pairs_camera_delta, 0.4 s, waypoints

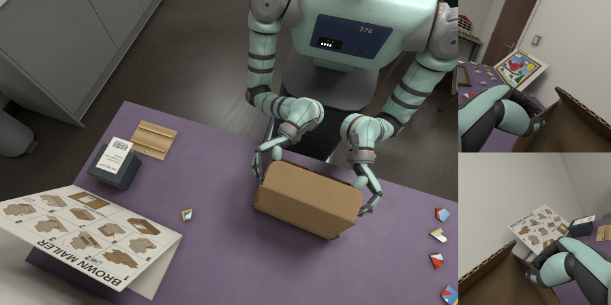R 96 62 681, -6 99 -15, -100 -5 7, 0, tips 13 38 103, 14 50 106, 3 50 105. L 291 134 638, -63 78 -2, -74 -59 31, 0, tips 14 -36 103, 19 -48 106, 3 -48 106. Base. Camera 850, -6 -41 -91

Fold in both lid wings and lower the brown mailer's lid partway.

R: position x=+18 y=-20 z=+29 rotation rx=-3.4 ry=-0.3 rz=-0.7 thumb thumb_x=+1 thumb_y=+18 thumb_z=-9 index index_x=+2 index_y=-18 index_z=-7 middle middle_x=+0 middle_y=-8 middle_z=-3 | L: position x=+13 y=-21 z=+31 rotation rx=-2.1 ry=-0.9 rz=+4.3 grip=+1 thumb thumb_x=+0 thumb_y=-17 thumb_z=-8 index index_x=-2 index_y=+18 index_z=-7 middle middle_x=+1 middle_y=+10 middle_z=-4 | base forward=+0 left=+0 turn_left=+0.0
